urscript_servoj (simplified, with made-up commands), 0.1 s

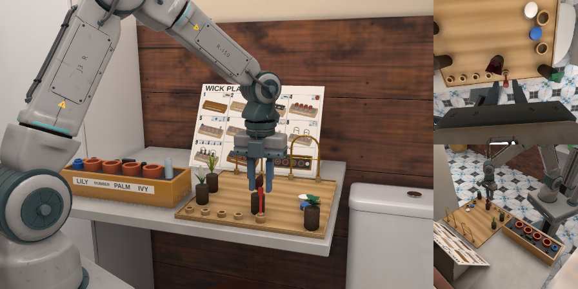R joints -1 25 -19 105 10 51 -44, 528 -124 97, 0 -1 -100, 35 -94 1, 28. Torso joints 491. Camera -190 -641 427, 72 65 -25, 67 -75 -2
servoj([-0.0118, 0.4391, -0.3383, 1.8385, 0.1749, 0.8918, -0.7601])
rq_move(190)
set_torso([0.491])

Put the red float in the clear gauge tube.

rq_move(255)
